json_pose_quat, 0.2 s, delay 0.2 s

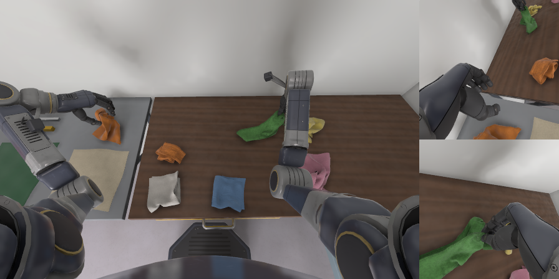R 603 -309 911, -10 8 -99, 78 -61 -13, 0, tips 16 39 125, 22 52 126, 5 50 127, -13 47 121, -27 49 109. L 495 372 1002, 15 -19 -97, -61 75 -25, 40, tips 15 -19 125, 21 -74 126, 4 -75 125, -12 -75 122, -28 -77 109. Base. Head 0 57. Camera 104 1 1471, 54 0 -84, 0 -100 0
{"right": {"position": [0.603, -0.309, 0.911], "rotation": [0.056, -0.897, -0.438, 0.028], "gripper": 0.000, "thumb": [0.016, 0.039, 0.125], "index": [0.022, 0.052, 0.126], "middle": [0.005, 0.050, 0.127], "ring": [-0.013, 0.047, 0.121], "little": [-0.027, 0.049, 0.109]}, "left": {"position": [0.495, 0.372, 1.002], "rotation": [0.039, -0.330, 0.936, -0.117], "gripper": 0.040, "thumb": [0.015, -0.019, 0.125], "index": [0.021, -0.074, 0.126], "middle": [0.004, -0.075, 0.125], "ring": [-0.012, -0.075, 0.122], "little": [-0.028, -0.077, 0.109]}, "base": [0.000, 0.000, 0.000], "head": [-0.001, 1.001]}

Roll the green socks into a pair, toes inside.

{"right": {"position": [0.620, -0.320, 0.897], "rotation": [0.072, -0.894, -0.441, 0.036], "thumb": [0.020, 0.081, 0.101], "index": [0.018, 0.029, 0.114], "middle": [0.005, 0.036, 0.119]}, "left": {"gripper": 0.039, "ring": [-0.012, -0.076, 0.122], "little": [-0.028, -0.078, 0.109]}}
